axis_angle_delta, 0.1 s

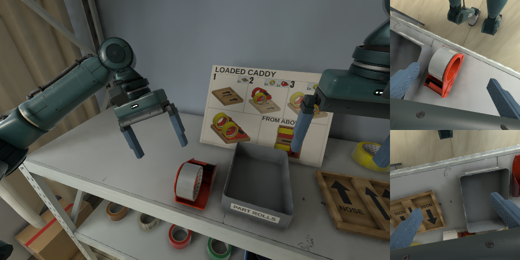R 396 -127 241, 0 0 -100, 0 100 0, 110. L 401 200 168, -17 -42 -89, -15 90 -40, 110. Base. Head 17 33. Camera 114 27 425, 80 25 -54, 30 -95 0

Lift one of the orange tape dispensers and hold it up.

right position: 0.0 0.0 0.0; rotation: 0.99 -0.13 0.10 0.1
left position: 1.0 -3.1 -0.1; rotation: 0.89 -0.10 -0.45 6.1
